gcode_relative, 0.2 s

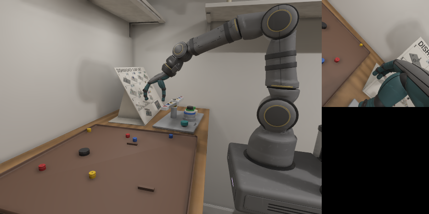R 486 -85 145, 0 0 -100, 100 -2 0, 61, tips 12 4 105, 20 77 106, 5 78 105. Base. Camera 265 622 283, 26 -94 -23, -96 -27 3

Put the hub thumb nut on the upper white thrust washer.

G91 G1 X26.6 Y34.6 Z-5.9 A-0.2 B-0.4 C2.7 S53.3
M100 (thumb) 0.3 1.1 -0.1
M100 (index) 0.0 -0.8 0.2
M100 (middle) 0.0 -0.7 0.0
